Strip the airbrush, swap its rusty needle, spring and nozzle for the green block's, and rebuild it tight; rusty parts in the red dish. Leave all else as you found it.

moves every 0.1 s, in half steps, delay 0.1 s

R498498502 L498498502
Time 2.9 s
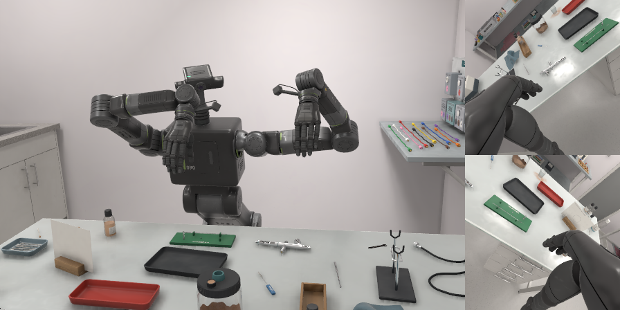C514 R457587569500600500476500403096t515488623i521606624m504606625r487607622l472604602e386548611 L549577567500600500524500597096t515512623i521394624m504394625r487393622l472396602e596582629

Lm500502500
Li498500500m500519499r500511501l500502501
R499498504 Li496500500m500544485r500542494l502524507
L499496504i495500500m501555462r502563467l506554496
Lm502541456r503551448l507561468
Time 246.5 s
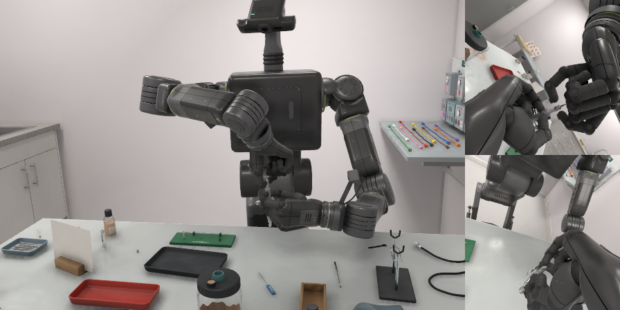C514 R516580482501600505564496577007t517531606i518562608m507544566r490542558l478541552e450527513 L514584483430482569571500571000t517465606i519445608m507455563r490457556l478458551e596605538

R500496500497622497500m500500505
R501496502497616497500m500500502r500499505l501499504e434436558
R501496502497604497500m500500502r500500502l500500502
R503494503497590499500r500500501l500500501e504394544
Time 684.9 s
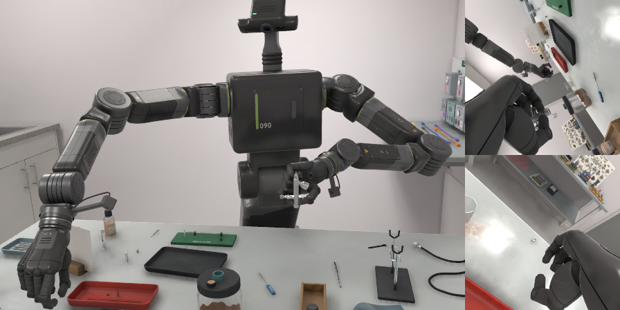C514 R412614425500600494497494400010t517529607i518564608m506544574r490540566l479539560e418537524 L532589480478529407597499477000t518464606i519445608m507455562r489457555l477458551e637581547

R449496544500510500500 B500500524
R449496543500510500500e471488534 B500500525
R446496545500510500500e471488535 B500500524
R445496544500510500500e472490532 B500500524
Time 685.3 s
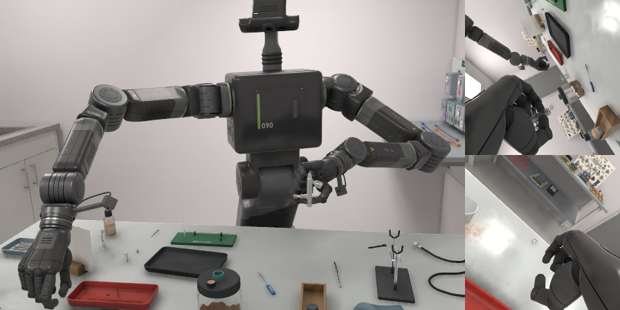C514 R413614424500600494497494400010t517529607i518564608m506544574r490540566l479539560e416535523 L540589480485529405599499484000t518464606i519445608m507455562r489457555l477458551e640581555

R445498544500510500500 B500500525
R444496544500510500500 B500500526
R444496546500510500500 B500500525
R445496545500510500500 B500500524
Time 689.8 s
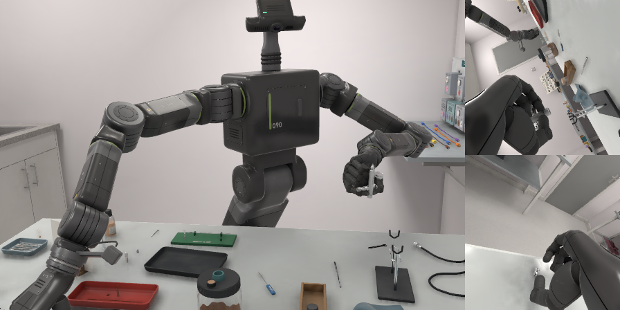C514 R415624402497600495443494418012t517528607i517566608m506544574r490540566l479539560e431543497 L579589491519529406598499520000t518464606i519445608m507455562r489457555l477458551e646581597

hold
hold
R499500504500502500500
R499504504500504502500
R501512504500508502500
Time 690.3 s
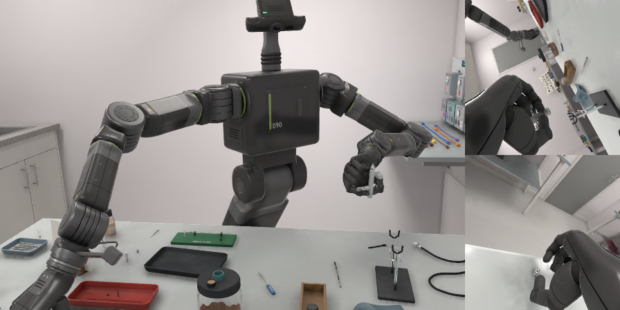C514 R415624402497600495442494418012t517528607i517566608m506544574r490540566l479539560e432543497 L579589491519529406598499520000t518464606i519445608m507455562r489457555l477458551e646581597

R501514504500508500500
R501514506500508500500
R501510504
R501506504e502510498
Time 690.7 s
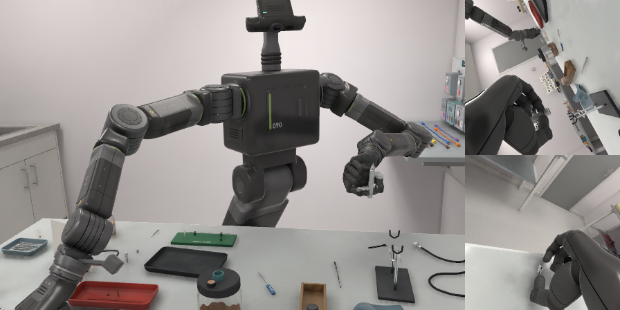C514 R415627403496600495438494422012t517528607i517566608m506544574r490540566l479539560e433545495 L579589491519529406598499520000t518464606i519445608m507455562r489457555l477458551e646581597

R501502504e498512502 Lt502480487i505520484
hold
R500500502
hold
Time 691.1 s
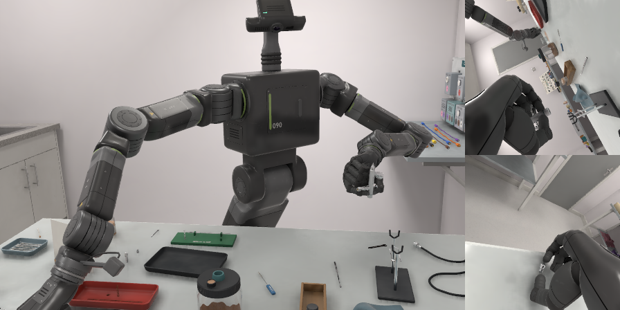C514 R415628403496600495438494422012t517528606i517566608m506544574r490540566l479539560e433546496 L579589491519529406598499520000t518464606i519445608m507455562r489457555l477458551e646581597

Rt500499501
Rt500499501
Rt500505500i501495500
R502496502
hold
Ri500495500
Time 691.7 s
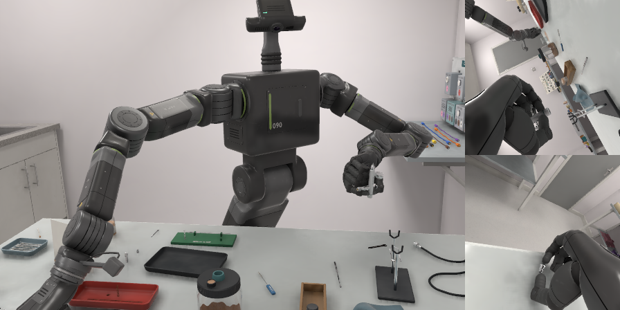C514 R415628403496600496438494422007t517531606i518563608m506544574r490540566l479539560e433546496 L579589491519529406598499520000t518464606i519445608m507455562r489457555l477458551e646581597

Ri500495500
Rt500501500i500495500
Rt500503500i501495500
Rt500502500i500499500
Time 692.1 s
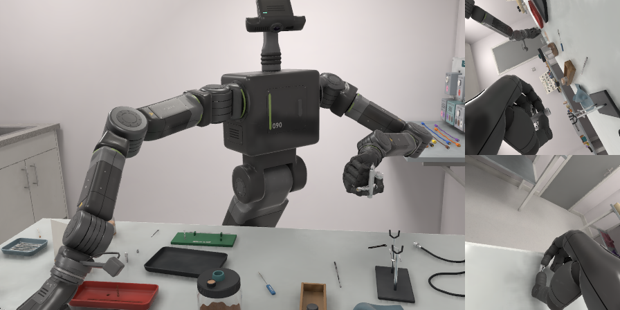C514 R415628403496600495438494422003t517533606i518558608m506544574r490540566l479539560e433546496 L579589491519529406598499520000t518464606i519445608m507455562r489457555l477458551e646581597

Rt500501499i500498498m500500499r500500499l500500499
Ri500498498m500500497r500501498l501500498
Rt501502499i501496498r500500497l501500497
Rm500500497r500500497
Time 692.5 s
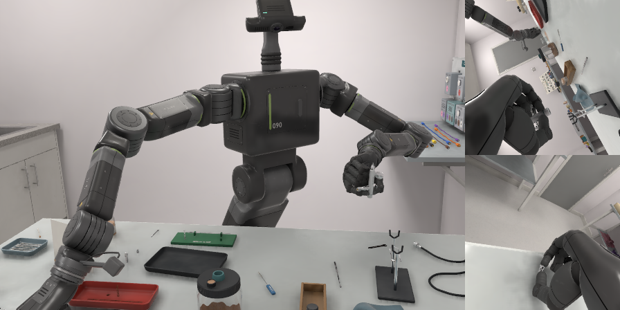C514 R415628403496600495438494422002t517534606i518557608m506544573r490540565l479539559e433546496 L579589491519529406598499520000t518464606i519445608m507455562r489457555l477458551e646581597

Rm500500497r500500497l500501498
Rm500500497r500501498l500501498
hold
Rr500501499
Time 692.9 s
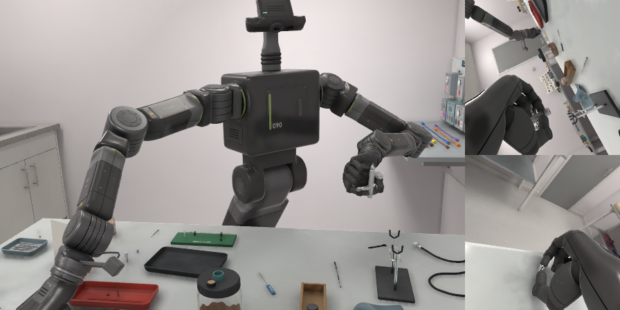C514 R415628403496600495438494422001t518534606i519557608m507544569r490541561l479540556e433546496 L579589491519529406598499520000t518464606i519445608m507455562r489457555l477458551e646581597

hold
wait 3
R502498500
hold
hold
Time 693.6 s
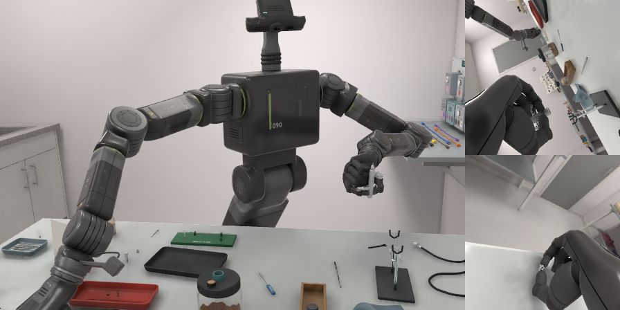C514 R415628403496600495438494422001t518534606i519557608m507544568r490541561l479540555e433546496 L579589491519529406598499520000t518464606i519445608m507455562r489457555l477458551e646581597

Rt500501500
hold
hold
hold
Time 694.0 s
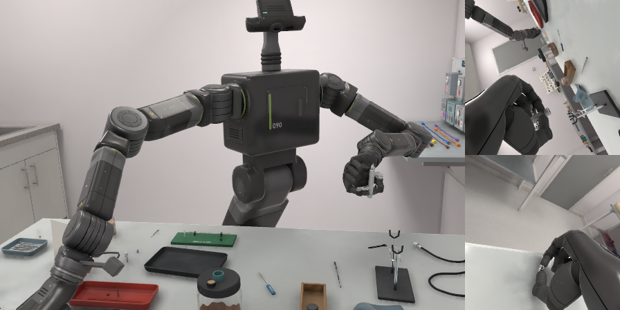C514 R415628403496600495438494422001t518534606i519557608m507544568r490541561l479540555e433546495 L579589491519529406598499520000t518464606i519445608m507455562r489457555l477458551e646581597

R503498505500498500500
R503496507500492500500
R504494511500478500500
R505494517498462500500
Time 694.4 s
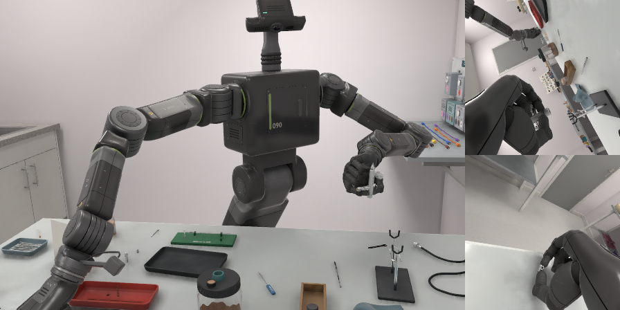C514 R415628403496600495440494420001t518534606i519557608m507544568r490541561l479540555e433546496 L579589491519529406598499520000t518464606i519445608m507455562r489457555l477458551e646581597

R506496523498452500500
R505496527500446500500
R506496525500444500500t500502499
R506498523500450500500
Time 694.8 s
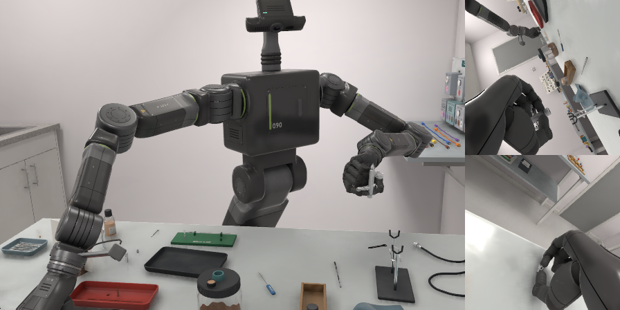C514 R416627407498600494468494406001t518534606i519556608m507544568r490541561l479540555e425545503 L579589491519529406598499520000t518464606i519445608m507455562r489457555l477458551e646581597

R506498521500454500500
R506498521500454500500
R506496521500452500500
R506496521500450500500
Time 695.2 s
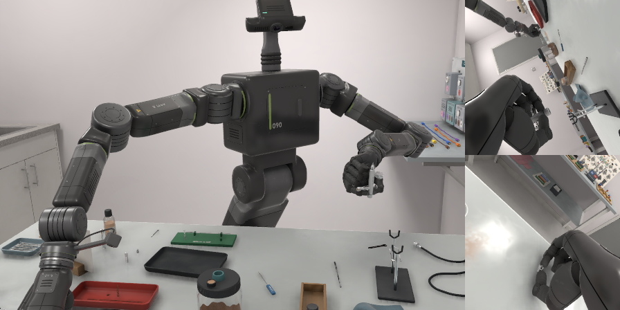C514 R417628411500600494501494400001t518534606i519556608m507544568r490541561l479540555e422545506 L579589491519529406598499520000t518464606i519445608m507455562r489457555l477458551e646581597

R508496522500448500500 Lt501480488
R510496524500440500500e509526493
R510496526498436500500e514536488
R508500524498442500500e523540484
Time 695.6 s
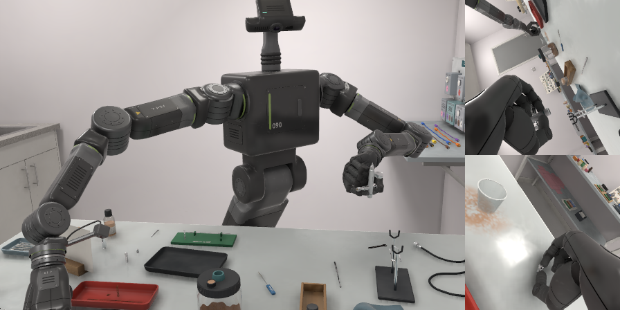C514 R418627415502600495538494408001t518534606i519556608m507544568r490541561l479540555e422548507 L579589491519529406598499520000t518464606i519445608m507455562r489457555l477458551e646581597

R507500517498458500500e524534480
R506502511500476500500e521524485
Re512518492
hold
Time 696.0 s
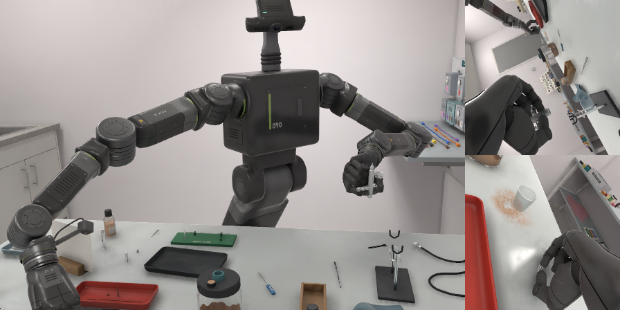C514 R419628418504600494565493424001t517534606i519557608m507544568r490541561l479540555e426554504 L579589491519529406598499520000t518464606i519445608m507455562r489457555l477458551e646581597

R501500504
hold
Rt501501500
hold
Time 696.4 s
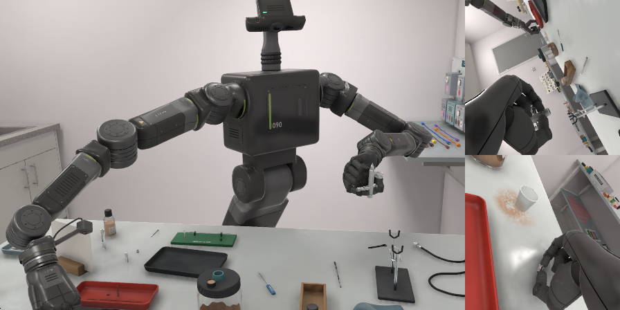C514 R419628418504600495565493425001t517535606i519557608m507544568r490541561l479540555e426555504 L579589491519529406598499520000t518464606i519445608m507455562r489457555l477458551e646581597

Ri500497499
Ri500499499
Rt499500500i501500500
Rt500499500i500501500
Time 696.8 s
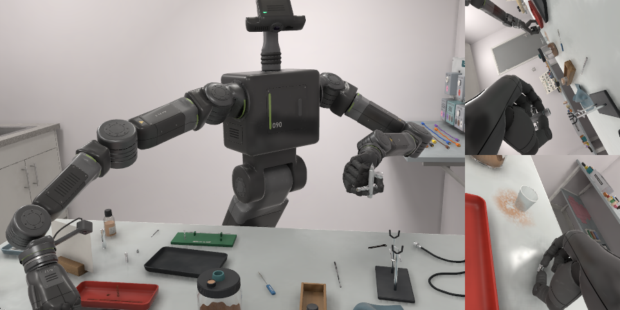C514 R419628418504600495565493425001t517534606i518557608m507544568r490541561l479540555e426555504 L579589491519529406598499520000t518464606i519445608m507455562r489457555l477458551e646581597

Rt500498500i500502500
Rt500496501i499502500
Rt500496500i499504500
Rt500493502i499508500m500500502r500500502l500500502
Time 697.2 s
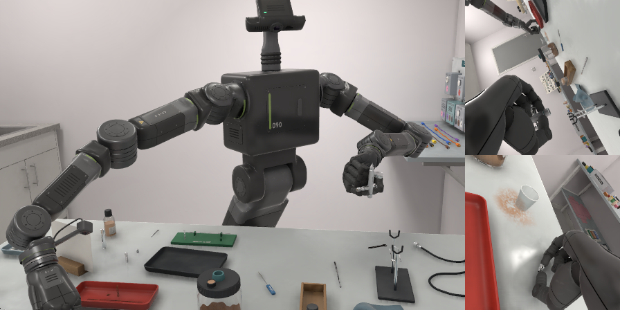C514 R419628419504600495565494425004t517533606i519559608m507544568r490541561l479540555e426555504 L579589491519529406598499520000t518464606i519445608m507455562r489457555l477458551e646581597

Rt500493502m500499503r500499503
Rt500494501m500500505
Rr500500502l500500502
R502500502r500500502
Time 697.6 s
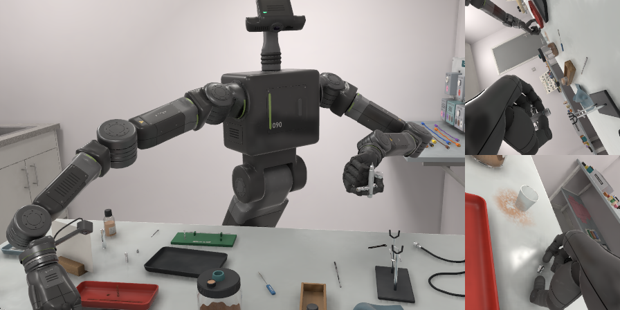C514 R419628418504600495565494425014t517526607i518566608m507543572r490540563l478540557e426555504 L579589491519529406598499520000t518464606i519445608m507455562r489457555l477458551e646581597

Rr500500502
hold
Rl500499501
Rt500500501
Rm500500501
Rl501500500
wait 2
R502496500t501503500i500498500
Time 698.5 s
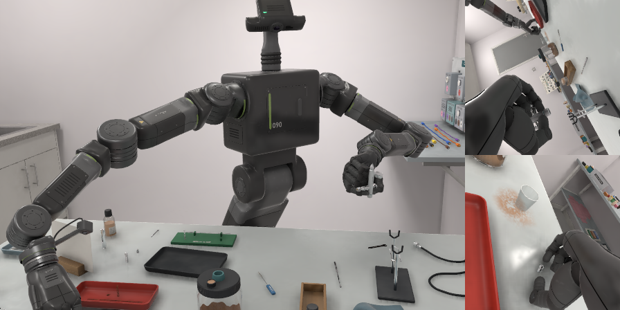C514 R419628419504600495565494424015t517525606i518567608m507544575r490540566l479539559e426555504 L579589491519529406598499520000t518464606i519445608m507455562r489457555l477458551e646581597

R502494502500504500500t500502499i500498499m500500499
R502492502500518500500t500503499i500497499m500500497r500500498l500500498
R501490504500534500500r500500497
R501488504500548500500t500501500i500500501m500500501r500500501l500500501
R503490505500558500500i500499500m500500502r500500501l500500501
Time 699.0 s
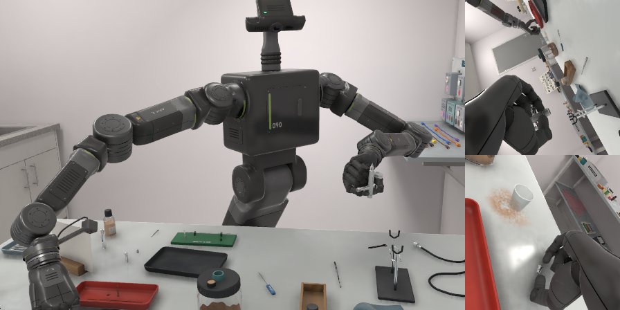C514 R419627418503600495556494417011t517528606i518564607m507544572r490540564l479539558e422550507 L579589491519529406598499520000t518464606i519445608m507455562r489457555l477458551e646581597

R503492505498558500500i500501500r500500502l500500502
R504496503498548500500
R502496500500540500500
R502496500500536500500
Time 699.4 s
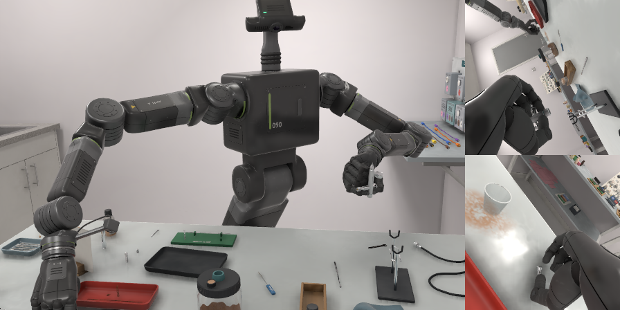C514 R419626419501600494521494402010t517529606i518565607m507544574r490540566l479539559e416542513 L579589491519529406598499520000t518464606i519445608m507455562r489457555l477458551e646581597

R504496503500536500500
R504496503500536500500
R504494503500538500500
R502496502500540500500
